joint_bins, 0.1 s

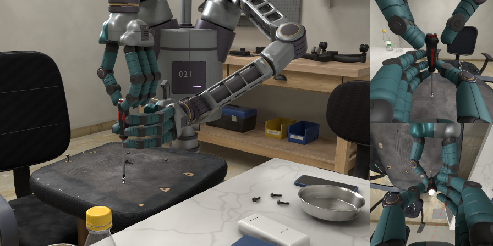R joints 12 54 17 74 -40 59 -30, 823 -239 220, 1 0 -100, 63 77 1, 37, tips 0 -34 232, 37 30 235, 0 31 235, -37 31 234. L joints 32 103 41 89 120 43 -136, 828 -239 125, 74 -67 -1, -67 -74 0, 18, tips 0 26 232, 37 -27 235, 0 -21 235, -37 -14 235. Torso joints 175. Camera 2074 -177 461, -97 8 -25, 8 100 1

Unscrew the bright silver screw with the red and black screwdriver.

124 128 121 125 137 127 162 46 128 128 128 128 128 128 128 128 128 128 128 128 128 128 128 128 128 128 128 4 128 128 128 128 128 128 128 128 128 128 128 128 128
